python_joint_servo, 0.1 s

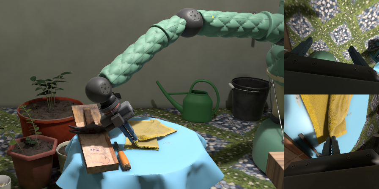R joints -63 110 14 42 161 -90 -49, 579 -982 462, 1 56 -83, 1 83 56, 4. L joints 89 26 -79 98 -89 101 -108, 762 -13 651, 0 0 -100, 0 -100 0, 110. Torso joints 220. Camera 1724 -1057 1016, -94 8 -33, 8 100 3
right.servo_j([-1.103, 1.914, 0.237, 0.740, 2.813, -1.576, -0.856])
right.gripper.move(0.004)
left.servo_j([1.562, 0.454, -1.377, 1.718, -1.557, 1.754, -1.878])
left.gripper.move(0.110)
torso.move(0.220)

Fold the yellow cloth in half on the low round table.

right.servo_j([-1.109, 1.915, 0.240, 0.736, 2.815, -1.579, -0.857])
right.gripper.move(0.022)
